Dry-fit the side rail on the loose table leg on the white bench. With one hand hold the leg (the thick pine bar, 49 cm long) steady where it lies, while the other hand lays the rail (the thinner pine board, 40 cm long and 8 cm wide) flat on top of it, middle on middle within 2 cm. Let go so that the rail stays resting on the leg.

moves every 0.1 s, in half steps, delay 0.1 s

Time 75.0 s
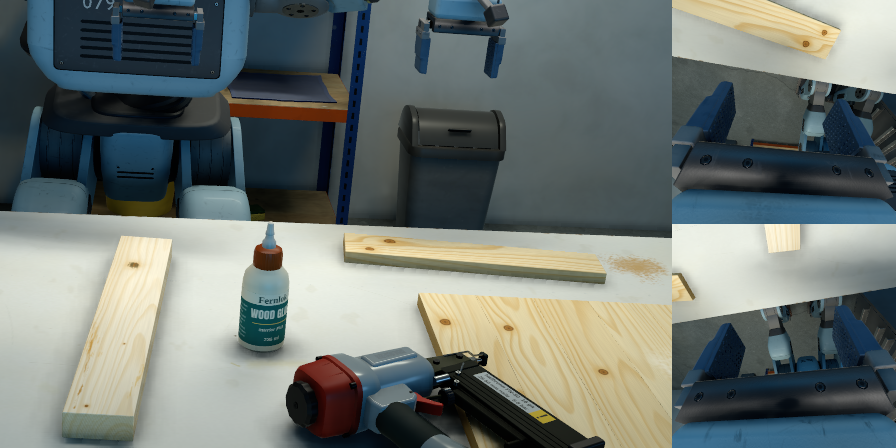C521 R449593628500600500401500486094e351561639 L555591648500600500401500486094e594560739

hold
R500510500498500500500 L502506500500496500500
R500524498494502499500 L504514500498488500500
R500536496488502497500 L508526499496478498500
R500544496486502497500 L512534497494470499500
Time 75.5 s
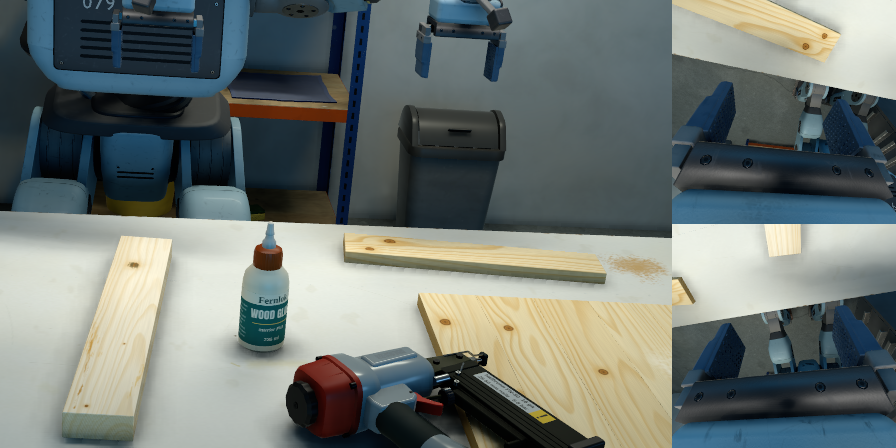C521 R449596628501600497401500487094e350562639 L555594648500600499402500479094e594561740

R500552496484502500500 L514538497494466499500
R499560494482504498500 L514540497494464499500
R499564494480504498500 L514542499494464497500
R499566494480504498500 L512540499494464497500
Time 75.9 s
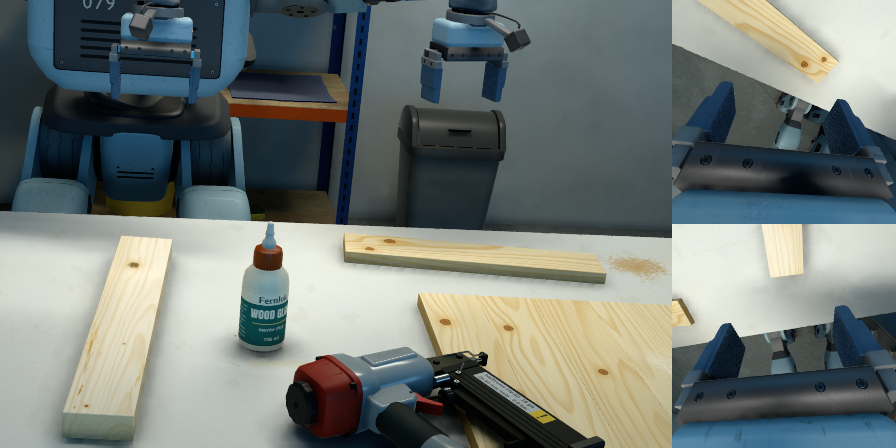C521 R449608627502599483401500489094e348566639 L558602648502600495411500455094e595564742

R500566496480502498500 L514540499494464497500
R499564494480502498500 L516540498496464496500e500504502
R499564494480504498500 L514540497496464496500e500502500
R498564496480504498500 L512540497495464494500e502506502
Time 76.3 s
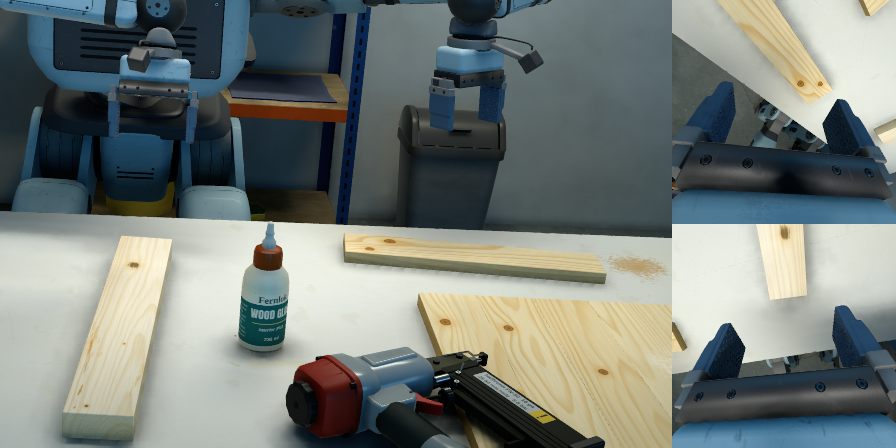C521 R449623625503595468400500491094e348571638 L562611647507599492427500432094e596567744

R500556496482502498500 L514542499495464494500e502508502
R500548496484502500500 L516540498495464494500
R500538496488502499500 L514540499495464494500
R500532498490502499500 L514540499497464494500
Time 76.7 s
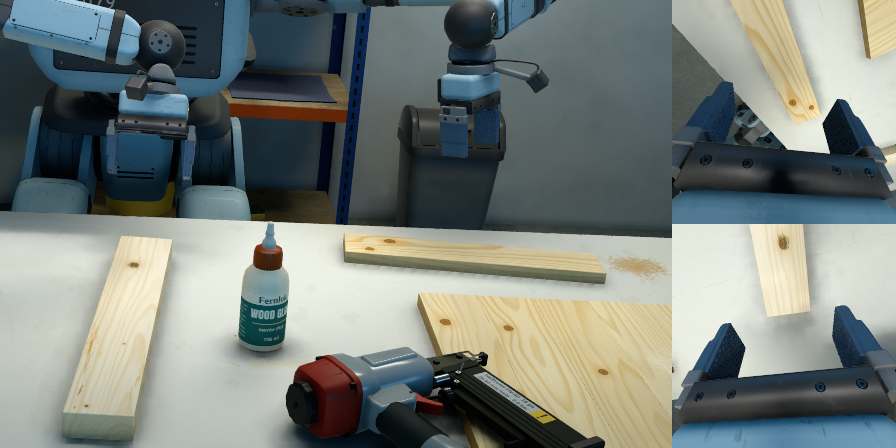C521 R449635624503590456400500493094e349575637 L565620647514599492449500414094e596568743

R500526498492502499500 L514540501497464494500
R500522500492502499500 L514540501497464494500
R500514500 L514540501497464494500
L514538499499466494500e496498484
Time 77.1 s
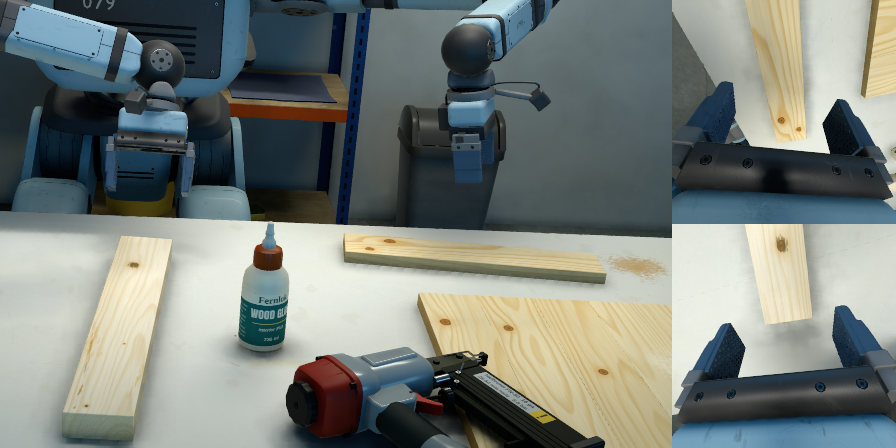C521 R449640624503587450400500495094e350578637 L568629647520598495475500403094e596570741

L512536499499468494500
L510530499499472494500
L508522501500480496500
L506516501500486498500
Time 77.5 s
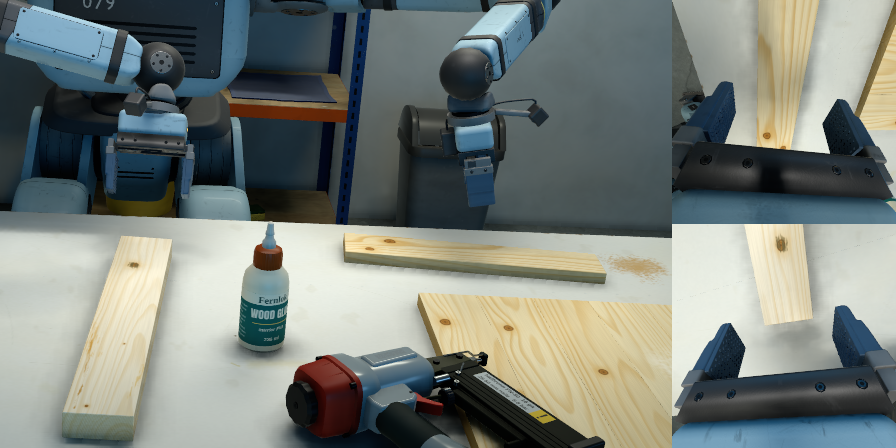C521 R449640624503587450400500495094e350578637 L570637647525597499497500400094e595570738

L504510502500492498500
hold
hold
R500504500 L500502500
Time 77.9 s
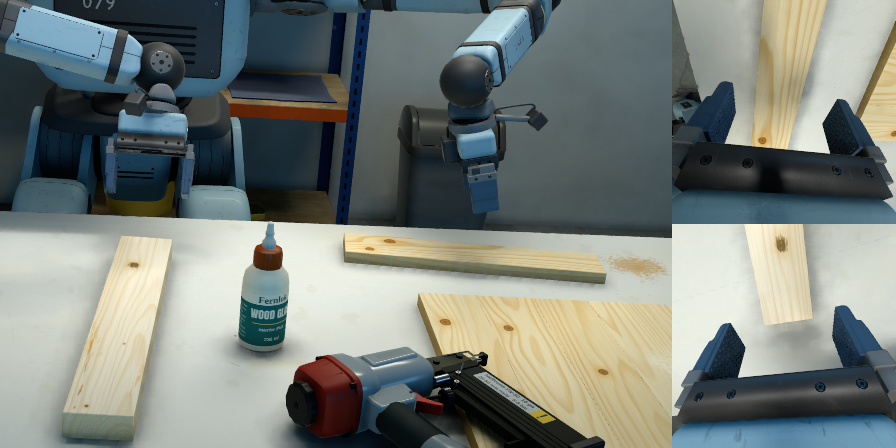C521 R449640624503587450400500495094e350578637 L571638647526597501502500400094e595571737

R500522496 L500516500
R501542492 L502536498
R501558490 L504554498
R501566488 L504564500e496510484
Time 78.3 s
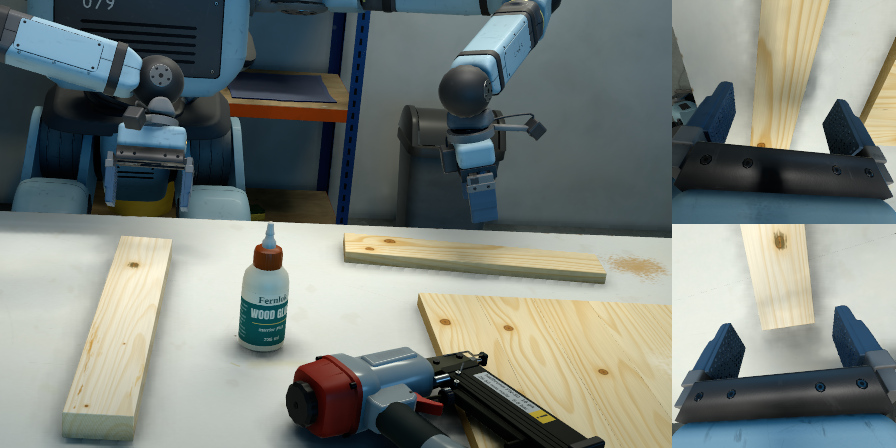C521 R449646623503587450400500495094e350581637 L571644647526597501502500400094e595572736

R501560490 L504562500
R499548492 L504554498
R499536494 L504546500
R500524496 L504536502
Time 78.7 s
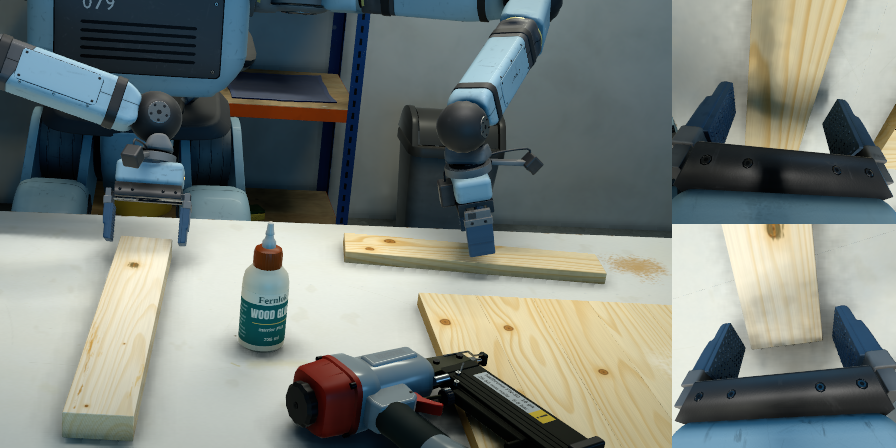C521 R449660621503587450400500495094e352589637 L572658646526597501502500400094e594575732

R500512498 L502528500
L500518500
L500510500
hold
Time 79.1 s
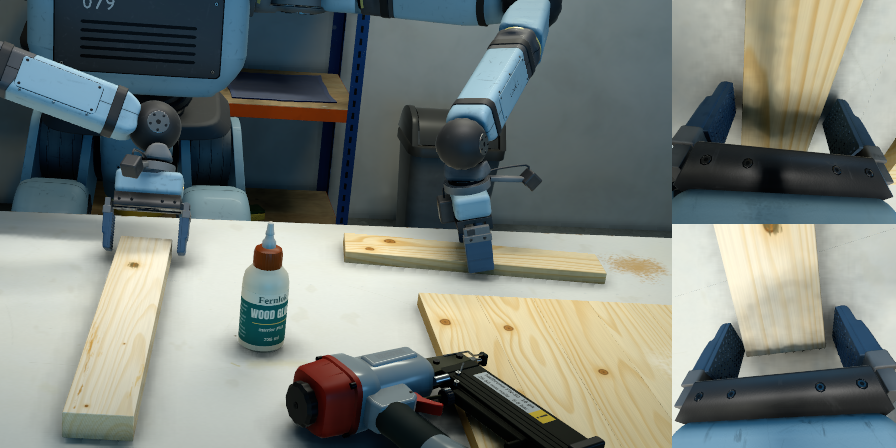C521 R449661620503587450400500495094e352590637 L573662647526597501502500400094e594577731

hold
R500500500500500500466 L500498500500500500466
hold
L500500500
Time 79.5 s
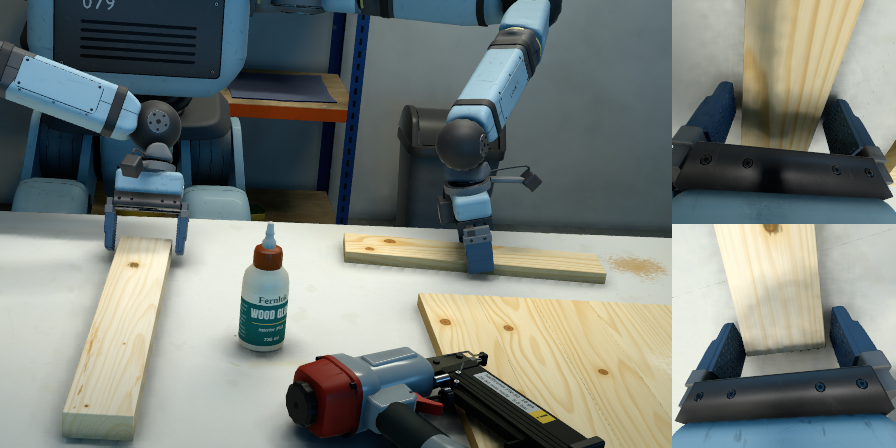C521 R449661620503587450400500495078e352590637 L573662647526597501502500400094e594577731

hold
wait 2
L500496500
L500476500
L498450498e503484514
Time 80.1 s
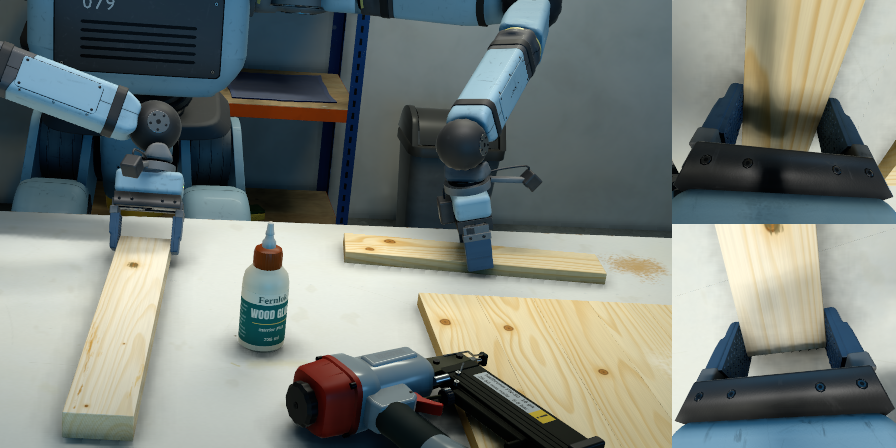C521 R449661620503587450400500494075e352590637 L573662647526597501502500400077e594577732

L489424493500504500500e501474510
L481406488500506500500e498472504
L472400481500510500500e496472496
L463402473500514500500e493468489
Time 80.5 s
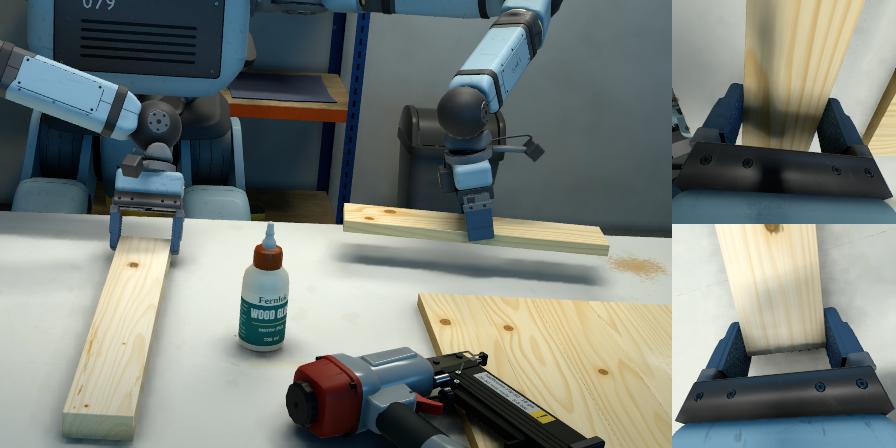C521 R449661620503587450400500494075e352590637 L571647645526597500500500400077e594572734

L455406468500516500500
L450410465500518500500
L448414461500520500500
L444416459500520500500e476460458
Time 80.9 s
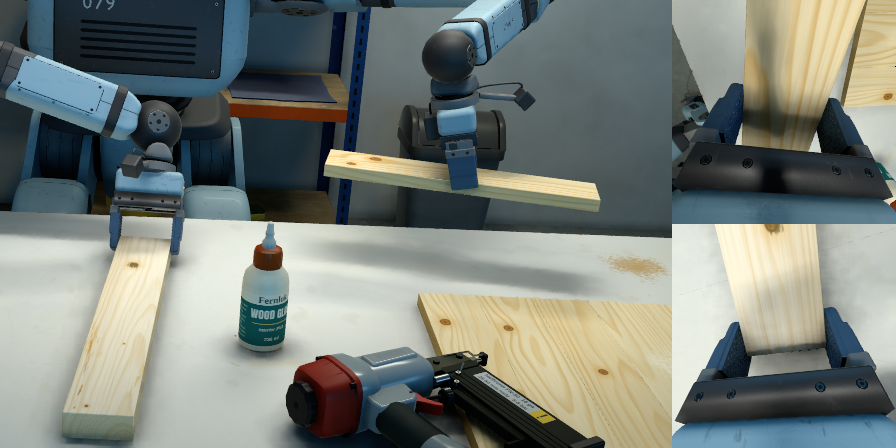C521 R449661620503587450400500494075e352590637 L561626638525597496487500401077e592566729

L440420458500522500500e472456454
L436426456500524500500
L429436450500524500500
L425444447500526498500
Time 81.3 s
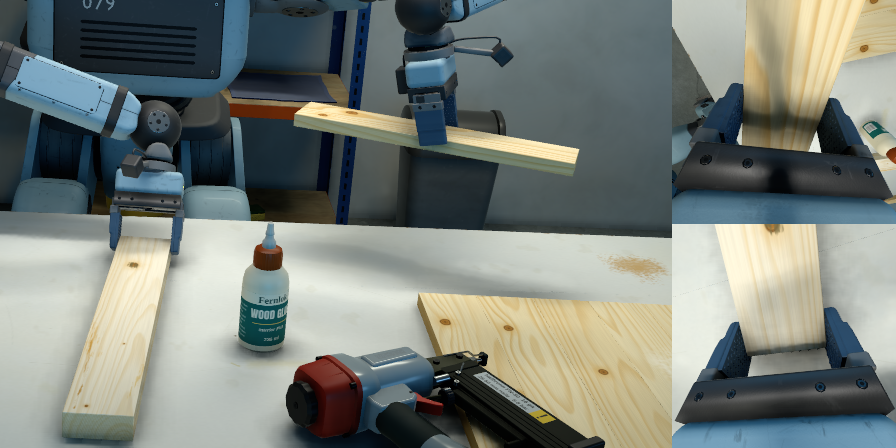C521 R449661620503587450400500494075e352590637 L548609629524597492471500404077e586557719

L418456441500530500500e454470436
L414468440500532500500e450476434
L412482440498532500500e445482433
L412492440498532500500e444488435
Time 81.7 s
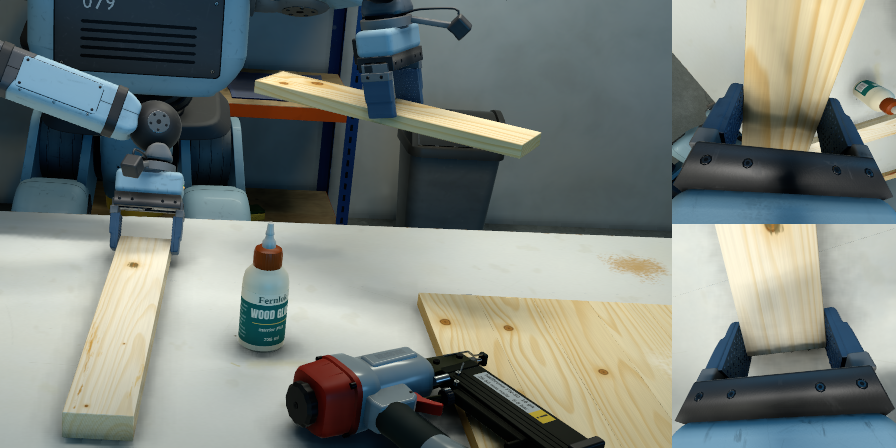C521 R449661620503587450400500494075e352590637 L528599615522597487447500415077e573550701

L412496438500532500500e440492435
L412498438500532500500e438498436
L410498438498532500500e436502438
L412502438498532500500e432504440
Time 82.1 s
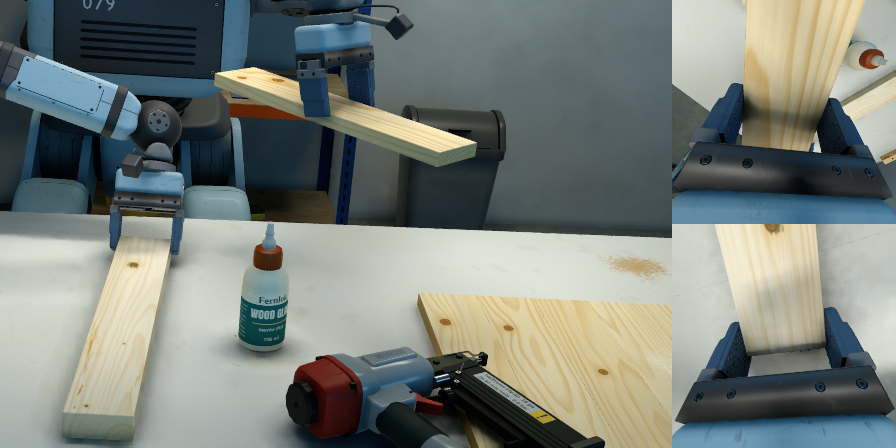C521 R449661620503587450400500494075e352590637 L511598603519597483430501428077e563549691

L412508438500532500500e428508443
L412516440500532500500e426512445
L416526442498530500500
L418536441498530500500
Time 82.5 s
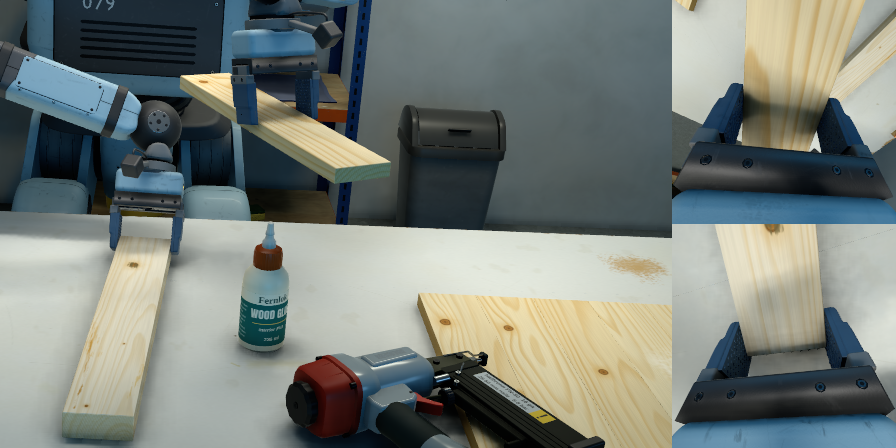C521 R449661620503587450400500494075e352590637 L491600589514597479415501448077e547551677

L422546443498528500500
L425556447498526500500e428542457
L431566452500526500500e430542464
L436572456500524500500e431550466
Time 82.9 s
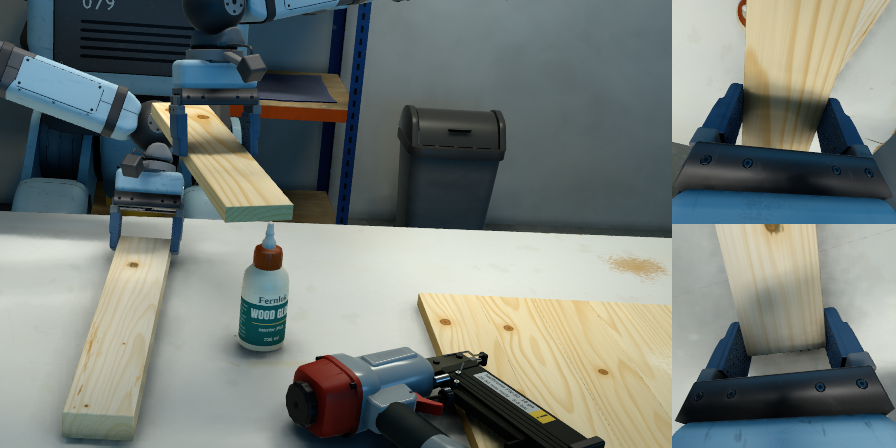C521 R449661620503587450400500494075e352590637 L473610577508597476405500468077e531559667

L440574458498522500500e431550470
L444572459498520500500
L450564465500518500500
L459552472500514500500
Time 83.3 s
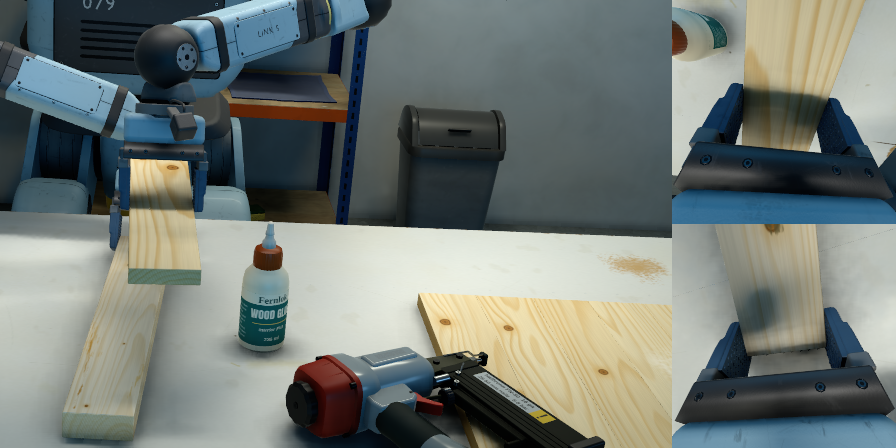C521 R449661620503587450400500494075e352590637 L458628566503597475401500487077e511573659

L472538479498510500500
L483524486498508500500
L493512493
hold
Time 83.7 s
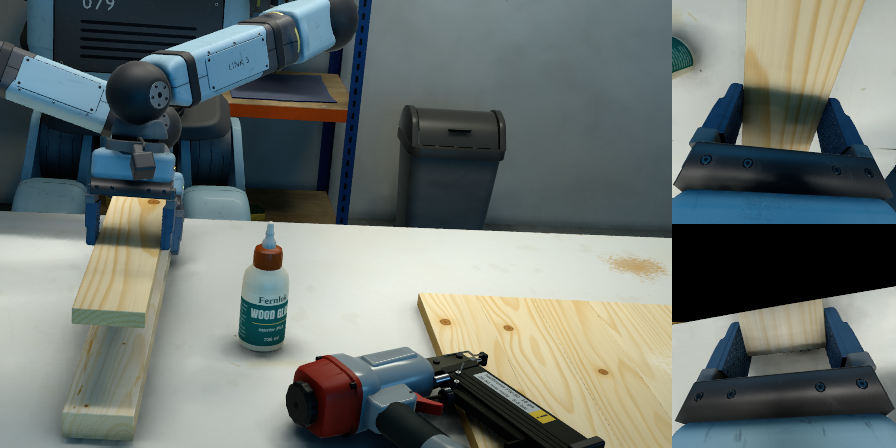C521 R449661620503587450400500494075e352590637 L452635562501597474400500494077e505578658

hold
L500498502
L500502500
L500516500
L500532502
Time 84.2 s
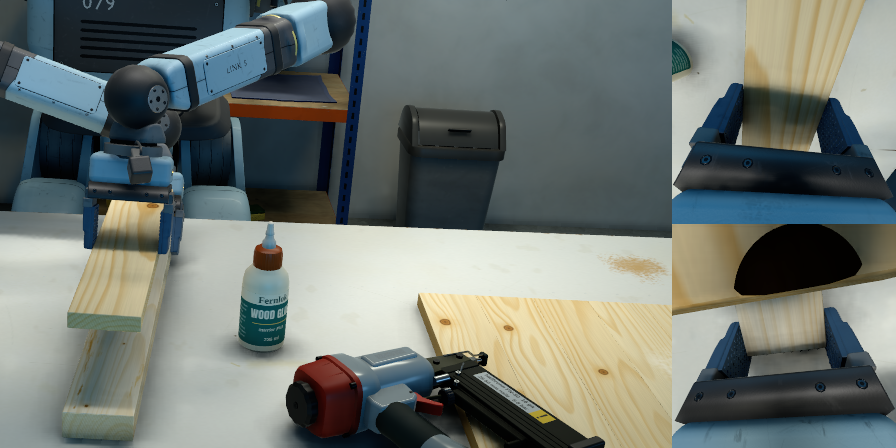C521 R449661620503587450400500494075e352590637 L452636562501597474400500494077e504579658

L502544502
L502546502e496518498
L500542502
L500538502
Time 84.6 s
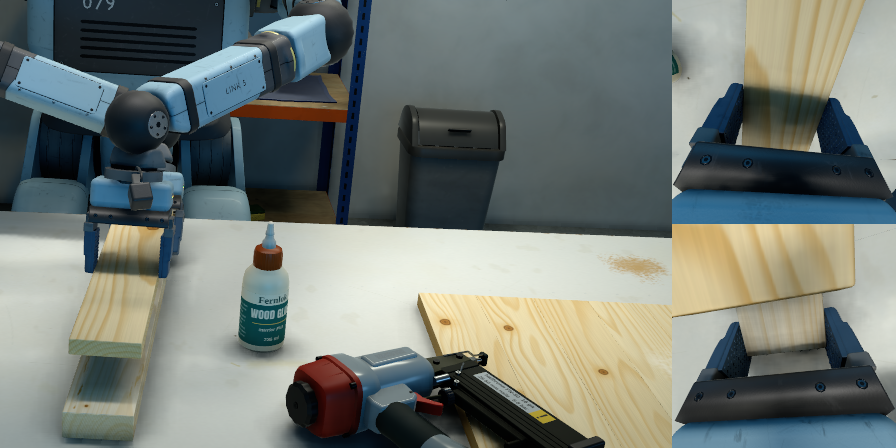C521 R449661620503587450400500494075e352590637 L452646562501597474400500494077e503584658

L502532500
L502526500
L500520500
L500514500
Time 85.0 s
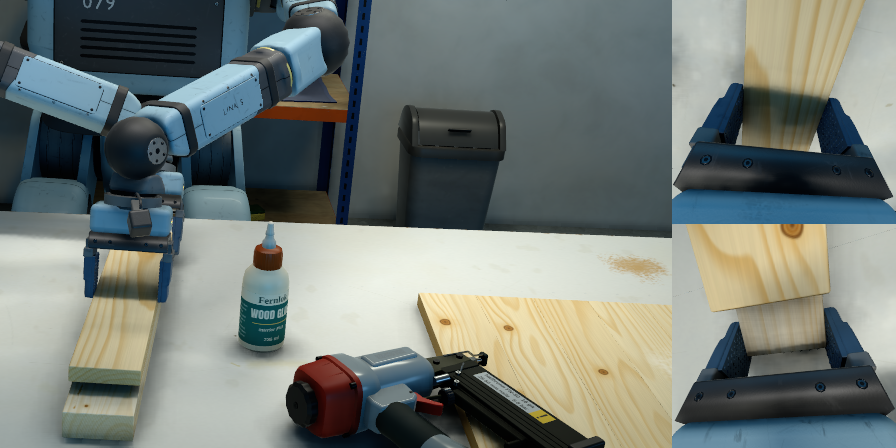C521 R449661620503587450400500494075e352590637 L452653562501597474400500494077e503588658

hold
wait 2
L500502500500500500513
hold
hold
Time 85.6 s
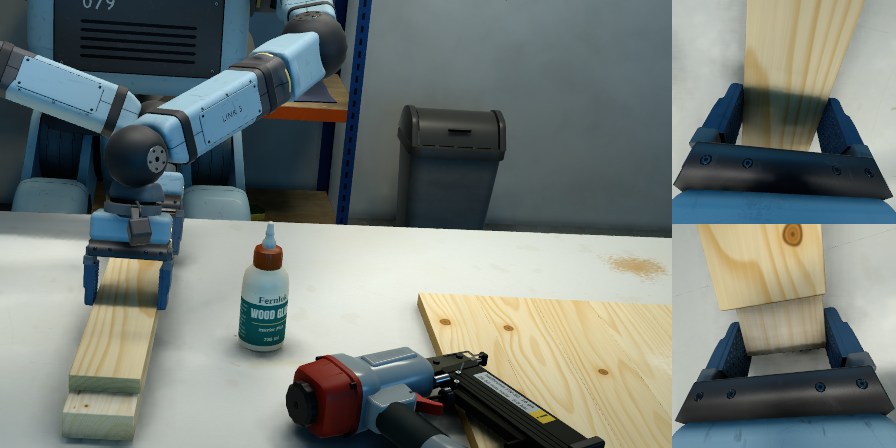C521 R449661620503587450400500494075e352590637 L452654562501597474400500494077e502589658

hold
hold
hold
L500490502
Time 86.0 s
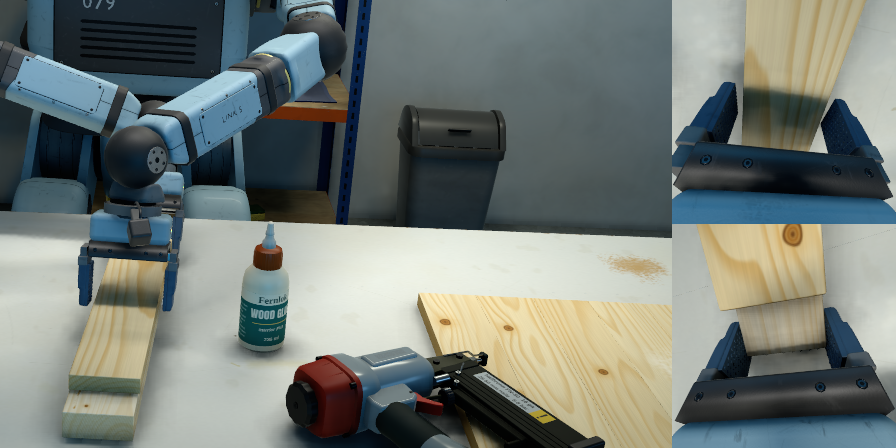C521 R449661620503587450400500494075e352590637 L452655562501597474400500494090e502589658

L500472502
L500448502
Re500500500 L498428504e512454501
R500500500500500500520 L499418506e512444501
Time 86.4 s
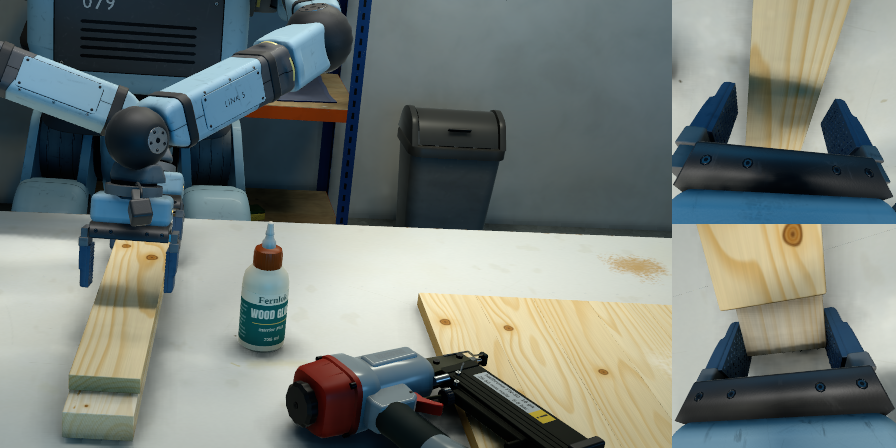C521 R449661620503587450400500494075e352590637 L452647563501597474400500494090e504586658

L500414504
L500422504
L500436504
R500488502 L500452504
